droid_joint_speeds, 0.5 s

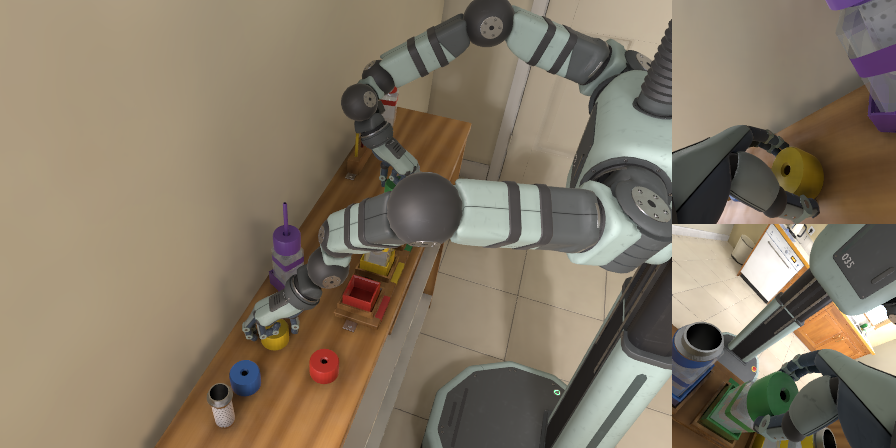R joints 116 -12 13 66 -52 -79 -104, 441 -8 153, 1 -1 -100, -99 15 -1, 46, tips 12 8 104, 21 67 105, 5 68 105, -8 36 47. L joints 110 32 27 93 36 22 -3, 565 335 25, 0 1 -100, -87 -50 -1, 62, tips 13 -2 105, 20 -77 106, 5 -77 106, -8 -34 56. Torso joints 787. Base. Camera 245 875 875, 26 -69 -68, -93 -37 2

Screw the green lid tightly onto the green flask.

[0.15, 0.12, -0.04, 0.31, 0.14, 0.50, 0.36, 0.61, 0.002, 0.000, 0.000, 0.000, 0.000, 0.000, 0.000, 0.000, 0.000, 0.000, 0.000, 0.000, -0.01, 0.00, 0.00, -0.02, -0.01, -0.01, -0.01, 0.22, 0.000, 0.000, 0.000, 0.000, 0.000, 0.000, 0.000, 0.000, 0.000, 0.000, 0.000, 0.000, 0.000, 0.000, 0.000, 0.002]
